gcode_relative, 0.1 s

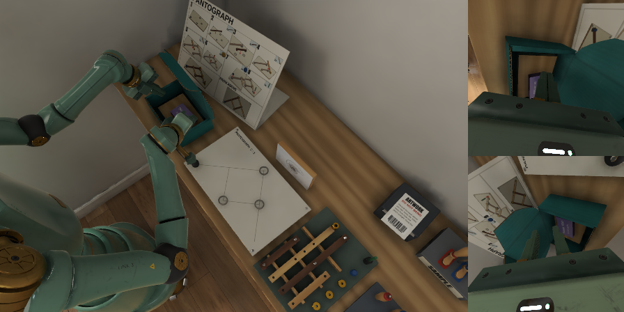R 562 -106 131, 70 25 -67, -72 24 -66, 27. L 607 76 101, 43 -22 -88, 83 -28 48, 0. Base. Camera 267 -565 955, 31 30 -90, 60 -79 -6

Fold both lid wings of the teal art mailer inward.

T1 G91 G1 X-5.5 Y0.4 Z12.5 A-1.3 B-0.8 C-0.6 S40.7
T2 G91 G1 X0.6 Y11.8 Z19.2 A-3.6 B-2.7 C-1.5 S32.5
